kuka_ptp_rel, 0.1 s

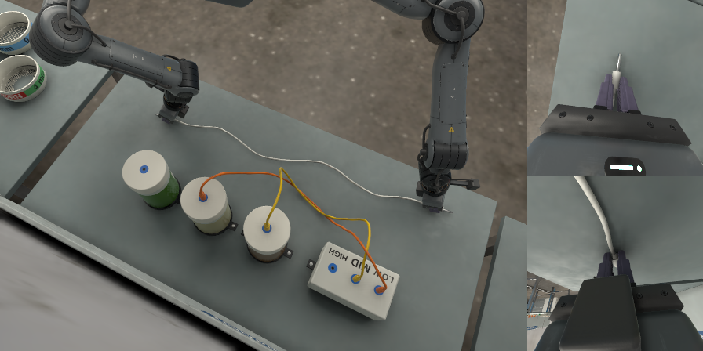R joints 85 -9 -137 108 -69 -6 120, 250 -117 17, -2 -42 -91, 100 -5 0, 13. L joints 39 82 -80 70 -43 -17 -14, 307 764 17, 3 42 -91, 100 -7 0, 13. Torso joints 478. Base. Camera 757 380 998, -37 -12 -92, -29 96 -1

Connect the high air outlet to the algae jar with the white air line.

R: PTP_REL {A1 1.51, A2 2.03, A3 0.93, A4 2.86, A5 1.09, A6 -1.77, A7 0.70}
R: GRIP(0.0)
L: PTP_REL {A1 0.71, A2 1.81, A3 1.14, A4 0.98, A5 -1.66, A6 2.65, A7 1.19}
L: GRIP(0.0)
